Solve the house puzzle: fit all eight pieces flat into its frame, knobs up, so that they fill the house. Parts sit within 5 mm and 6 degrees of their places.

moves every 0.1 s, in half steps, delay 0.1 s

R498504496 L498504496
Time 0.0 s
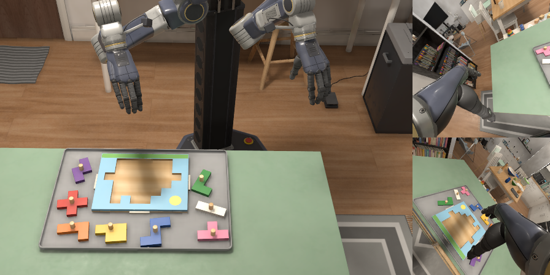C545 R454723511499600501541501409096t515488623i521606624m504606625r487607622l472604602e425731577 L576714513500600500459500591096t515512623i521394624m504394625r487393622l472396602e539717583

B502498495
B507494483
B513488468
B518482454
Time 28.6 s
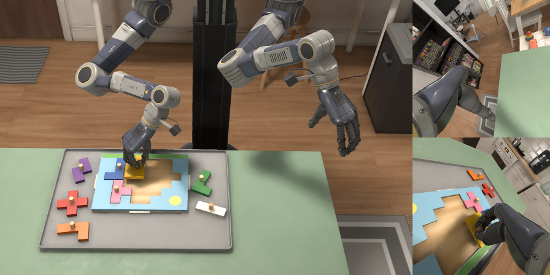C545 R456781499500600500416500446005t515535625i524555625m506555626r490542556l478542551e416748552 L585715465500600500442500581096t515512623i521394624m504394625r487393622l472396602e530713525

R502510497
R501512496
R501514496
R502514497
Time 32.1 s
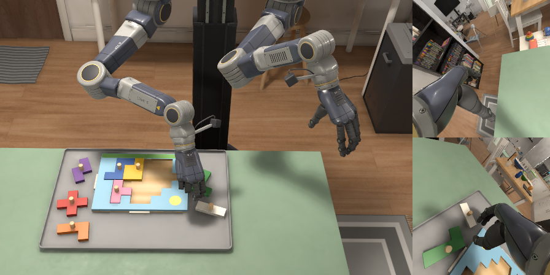C545 R503778470499600501537501407034t515522625i524571626m507571626r490540566l479539559e425731529 L585715465500600500442500581096t515512623i521394624m504394625r487393622l472396602e530713525

R542514468498464499500
R522518481499482497500
R508514488499492497500
hold
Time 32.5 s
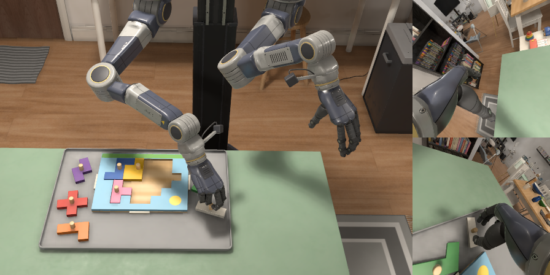C545 R513780464500600500561500421034t515522625i524571626m507571626r490540566l479539559e432729524 L585715465500600500442500581096t515512623i521394624m504394625r487393622l472396602e530713525

R502504494500500500500
hold
R501506496t500505500i500495500m500495500
R502514494t500506500i500494500m500494500
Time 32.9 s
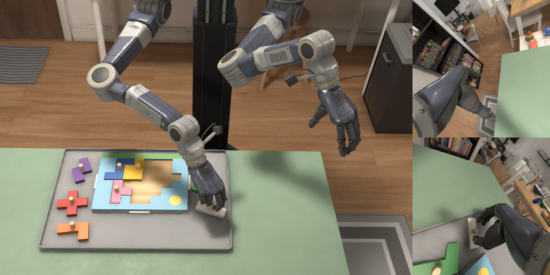C545 R513780463500600500562500422034t515522625i524571626m507571626r490540566l479539559e433729524 L585715465500600500442500581096t515512623i521394624m504394625r487393622l472396602e530713525

R500522493t500506500i500494500m500494500
R500526493t500505500i500494500m500494500
R502528494t499505500i500494500m500494500
R503526495t499505500i500494500m500494500
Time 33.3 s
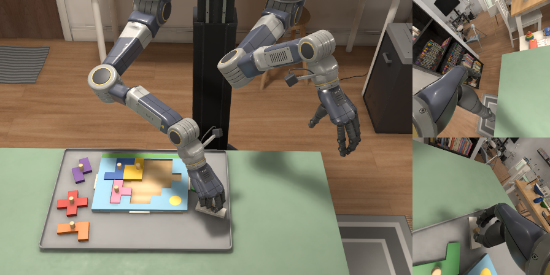C545 R513784463500600500562500422020t516529625i524564626m507564626r490540566l479539559e433731525 L585715465500600500442500581096t515512623i521394624m504394625r487393622l472396602e530713525

R502522494t500505500i500494500m500494500
Rt500505500i500494500m500494500
Rt500506500i500493500m500494500
Rt500503499i500497499m500498499
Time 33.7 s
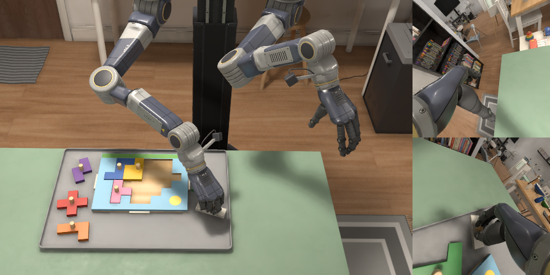C545 R513787463500600500562500422009t515533625i524557626m507557626r490540566l479539559e434732525 L585715465500600500442500581096t515512623i521394624m504394625r487393622l472396602e530713525

R501510496t501507497i499497498m499496497r500500499l500500499
Rt501511496i498496498m499495497r500500497l500500497
hold
Ri499495498r500500497l501500497
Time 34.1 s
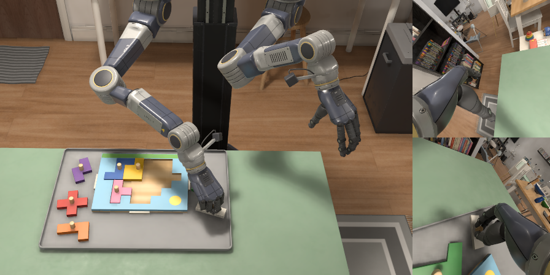C545 R513787463500600500562500422006t515534624i524556626m506556625r490540565l479539558e434732525 L585715465500600500442500581096t515512623i521394624m504394625r487393622l472396602e530713525

Rm500496498r500500497l501501498
hold
Rr500500497l500500498
R502506494
R502496494r500501497l500500498
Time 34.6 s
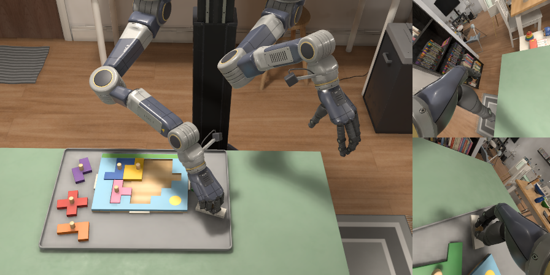C545 R513787463500600500562500422006t515535624i524555625m506556625r490540560l479540554e434732525 L585715465500600500442500581096t515512623i521394624m504394625r487393622l472396602e530713525

R501480496
R501460496e474472500
R498448499r500501498l500501499e469466499
R487460508502498501500
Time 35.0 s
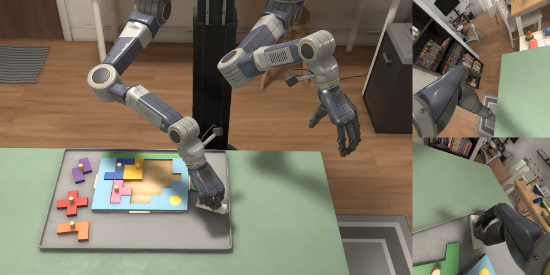C545 R513780463500600500562500422006t515535624i524555625m506556625r490541558l479540553e433730524 L585715465500600500442500581096t515512623i521394624m504394625r487393622l472396602e530713525

R475478520502494501500
R459490538500490500500r499501499l500501499
R443500554500486500500
R433504566503484499500e411502574
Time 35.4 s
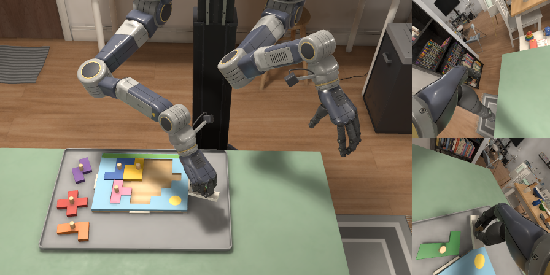C545 R505775470500600499566500425006t515535624i524555625m506556625r490542556l478541551e425728528 L585715465500600500442500581096t515512623i521394624m504394625r487393622l472396602e530713525

R430502571503482499500e412498584
R429502573502482501500e416496593
R428504570502484501500e425500601
R428504570503482499500e431496610
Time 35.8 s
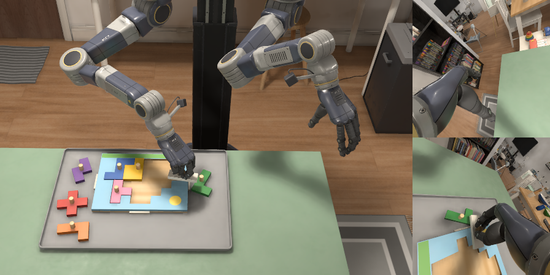C545 R489775487500600499575500434006t515535624i524555625m506556625r490542556l478542551e409729543 L585715465500600500442500581096t515512623i521394624m504394625r487393622l472396602e530713525

R430504571503482499500e437490614
R438504562502484501500
R448506550502488501500
R465518532502492501500
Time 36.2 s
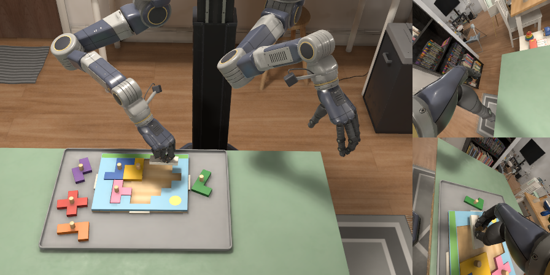C545 R474775502500600500583500444006t515535624i524555625m506556625r490542556l478542551e398729563 L585715465500600500442500581096t515512623i521394624m504394625r487393622l472396602e530713525

R482528517502494501500
R492528505
R498524496
R501516496
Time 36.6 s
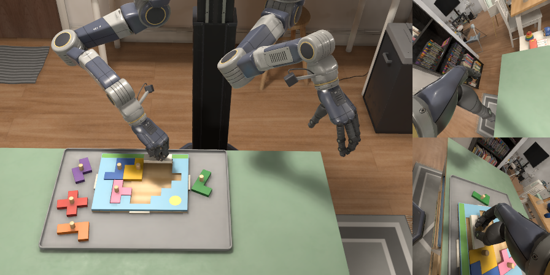C545 R470780506500600500584500446006t515535624i524555625m506556625r490542556l478542551e396730571 L585715465500600500442500581096t515512623i521394624m504394625r487393622l472396602e530713525

hold
hold
R499504497
R498506499500498500500
R501508498
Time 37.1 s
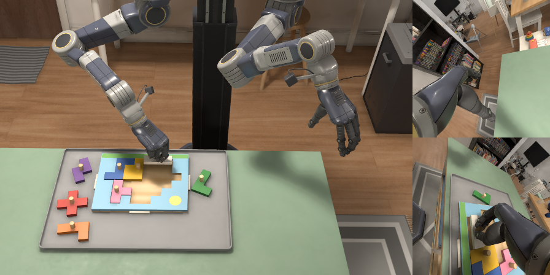C545 R470781506500600500584501446006t515535624i524555625m506556625r490542556l478542551e396731571 L585715465500600500442500581096t515512623i521394624m504394625r487393622l472396602e530713525

R502508497
R501510496
R501512496
R501514496
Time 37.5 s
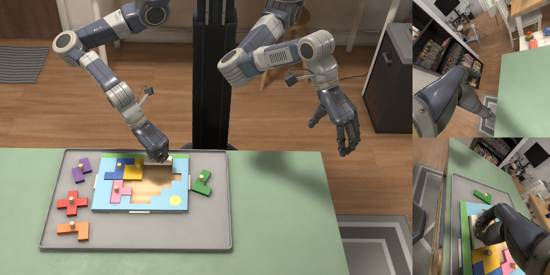C545 R470782507500600500585500447006t515535624i524555625m506556625r490542556l478542551e397732572 L585715465500600500442500581096t515512623i521394624m504394625r487393622l472396602e530713525

R501514496
R499512497
R500510500
R499506502
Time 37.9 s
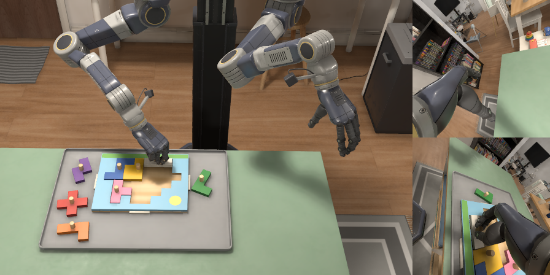C545 R470785507500600500585500447006t515535624i524555625m506556625r490542556l478542551e397733572 L585715465500600500442500581096t515512623i521394624m504394625r487393622l472396602e530713525

R501504503
hold
R501506498
hold
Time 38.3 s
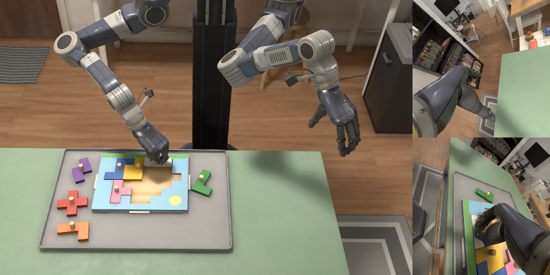C545 R470785508500600500585500447005t515535624i524555625m506556625r490542556l478542551e397733573 L585715465500600500442500581096t515512623i521394624m504394625r487393622l472396602e530713525

R501506498
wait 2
Rt501507498m500497499
R501502498t500502500i500499500m500499500
Rt500499500i500501500m500501500
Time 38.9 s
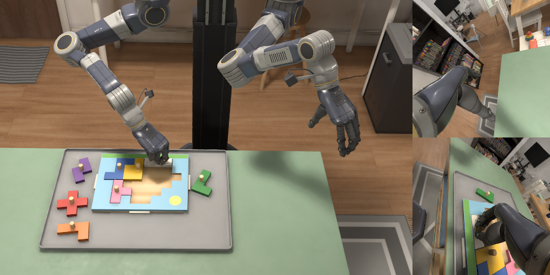C545 R470786508500600500585500447006t515535624i524555625m506556625r490542556l478542551e397734573 L585715465500600500442500581096t515512623i521394624m504394625r487393622l472396602e530713525

Rt500498500i500502500m500502500
Rt500497500i500503500m500504500
R501500496t500496500i500504500m500505500
R501492496t500489500i500513500m500514500r500500503l500500503
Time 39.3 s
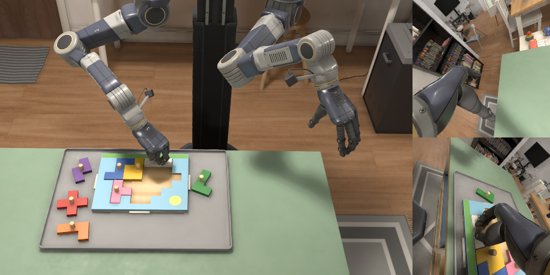C545 R470785508500600500585500447012t514532625i524558626m506560626r490542556l478542551e397733573 L585715465500600500442500581096t515512623i521394624m504394625r487393622l472396602e530713525

R502480494500498500500i499513500r500499504l500499503
R508472491500494500500m500508500r500498507l501498506e487476513
R518472488500486500500r500500504l501499503e488472497
R536484478500472500500r500500504l500500503
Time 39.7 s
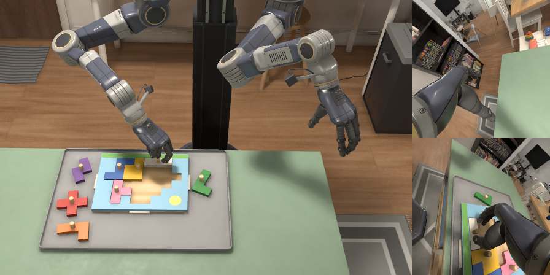C545 R471780507500600500587500450034t514522625i524571626m506572626r490541562l478540556e396731571 L585715465500600500442500581096t515512623i521394624m504394625r487393622l472396602e530713525

R553496466500458500500t501500500r500500502l500500502
R572502456502444501500r500500502
R583504449502434501500r500500502
R588504450500430500500l501500501
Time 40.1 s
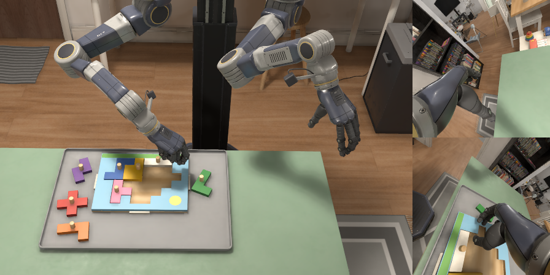C545 R484778500500600501599501485035t515522624i523572626m506572626r490541565l478540558e402730554 L585715465500600500442500581096t515512623i521394624m504394625r487393622l472396602e530713525

R585504450498434499500r500499501e573482407
R572506459498444499500l500499501e567480427
R557510468500456500500e554484449
R534514477500474500500
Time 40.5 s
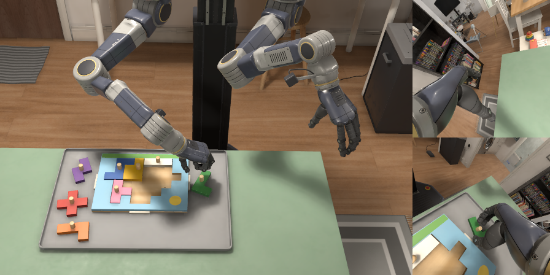C545 R502779492500600501595500531034t515522624i523572626m506572626r490540566l479539559e422727530 L585715465500600500442500581096t515512623i521394624m504394625r487393622l472396602e530713525

R517516485498488499500
R507514490l501500500
R500508493500498500500
hold
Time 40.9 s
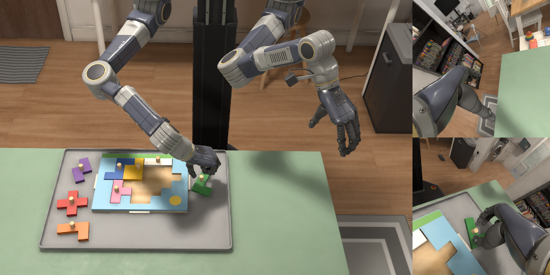C545 R505781490500600500592499540034t515522624i523572626m506572626r490540566l479539560e429727525 L585715465500600500442500581096t515512623i521394624m504394625r487393622l472396602e530713525

hold
R504512493t500505500i500495500m500495500
R504520493i500494500m500494500
R503524495t500505500i500494500m500494500
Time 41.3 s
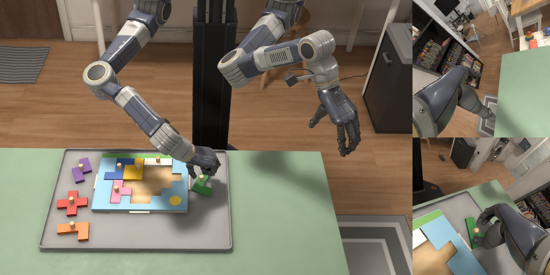C545 R505782490500600500592500540030t515525625i524569626m506569626r490540566l479539560e430728525 L585715465500600500442500581096t515512623i521394624m504394625r487393622l472396602e530713525

R503526495t500505500i500494500m500494500
R502524494t500504500i500494500m500494500
R502520494t500504500i500494500m500494500
R502514494t500504500i500494500m500494500
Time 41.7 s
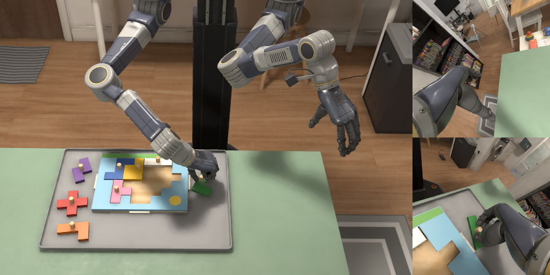C545 R505786490500600500592499540016t515530625i524561626m506562626r490540566l479539560e431730526 L585715465500600500442500581096t515512623i521394624m504394625r487393622l472396602e530713525

Rt500505500i500494500m500494500
Rt500506500i500494500m500494500
Rt500506499i500493499m500494499
Rt500504499i500497499m500498499
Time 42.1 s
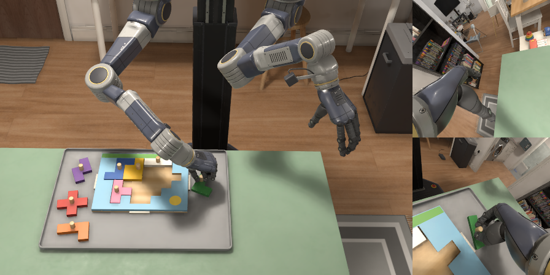C545 R506787490500600500592500540008t516533625i524556626m506555626r490540566l479539560e431731526 L585715465500600500442500581096t515512623i521394624m504394625r487393622l472396602e530713525

Rt500508497i499496498m500497498r500500499l500500499
Rt500511497i498495498m500497498r500500497l500500497
Rm500496498l501500497
Rr500500497
Rt501511497r500500497l501501497
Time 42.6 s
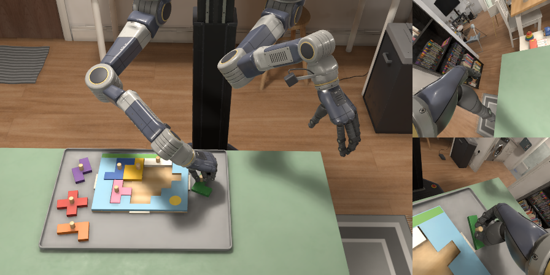C545 R506787490500600500592500540006t515534625i524555626m506554626r490540564l479539557e431731526 L585715465500600500442500581096t515512623i521394624m504394625r487393622l472396602e530713525

R502506494
R502494494r500500497l500500498
R502480494i499494498r500501497l500500498
R500460493e468472505
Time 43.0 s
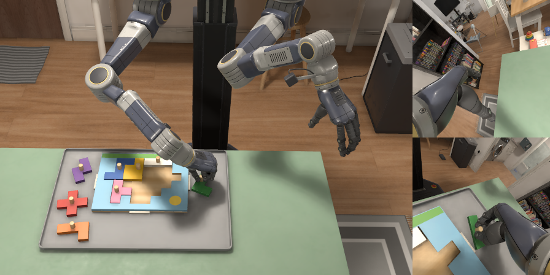C545 R506786490500600500592500540006t515534625i524555626m506554626r490540560l479540554e431730526 L585715465500600500442500581096t515512623i521394624m504394625r487393622l472396602e530713525

R497448493500504500500e463464505
R493460493500514500500r500501498l500501498
R485478490500528500500
R473492487500546500500
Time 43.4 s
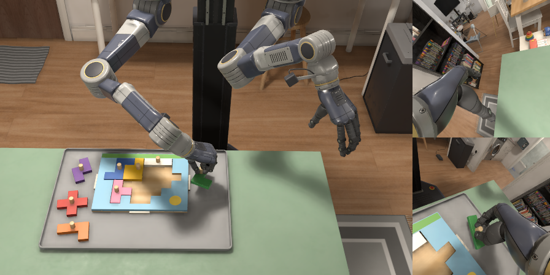C545 R505776490500600500594500535005t515534625i524555626m506554626r490541558l479540552e427726526 L585715465500600500442500581096t515512623i521394624m504394625r487393622l472396602e530713525

R462500485500560500500r500501499l500501499
R456504483500568500500e422492564
R456502483501572498500e426484566
R456502483501574498500
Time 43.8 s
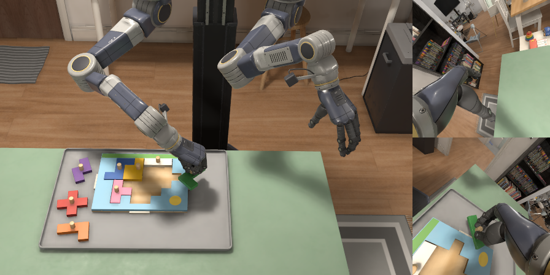C545 R497775487500600500600500493005t515534625i524555626m506554626r490542556l478541551e416726534 L585715465500600500442500581096t515512623i521394624m504394625r487393622l472396602e530713525

R456504483500576500500
R454504482502576501500
R454502482502576501500
R454502482500576500500
